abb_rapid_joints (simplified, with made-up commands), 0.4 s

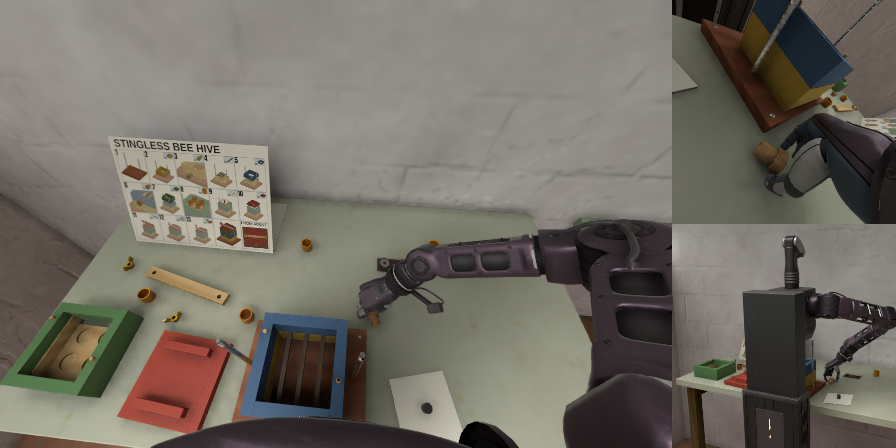R joints 76 40 -123 104 108 -30 -69, 337 -65 20, 1 0 -100, -37 93 0, 23, tips 12 15 104, 13 64 105, 6 37 63, -9 34 56, -18 33 50. Torso joints 750. Base. Camera 125 4 643, 60 5 -80, 8 -100 0
MoveAbsJ [75.5,39.5,-122.7,104.3,108.1,-29.7,-69.4], v10, fine, tool0;
g_MoveTo 23.0;
Set_thumb [12.3,14.7,104.1];
Set_index [12.9,63.8,105.2];
Set_middle [5.5,36.7,62.5];
Set_ring [-8.7,33.8,55.6];
Set_little [-17.9,32.9,50.0];
Set_torso [749.6];
Set_base [0.0,0.0,0.0];

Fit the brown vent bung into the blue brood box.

MoveAbsJ [72.7,32.8,-117.5,90.5,123.0,-48.7,-72.2], v150, fine, tool0;
g_MoveTo 22.8;
Set_thumb [12.4,14.4,104.1];
Set_index [12.9,63.9,105.2];
Set_middle [5.5,36.7,62.6];
Set_ring [-8.7,33.8,55.8];
Set_little [-17.7,33.0,49.9];
Set_base [0.0,0.2,0.0];
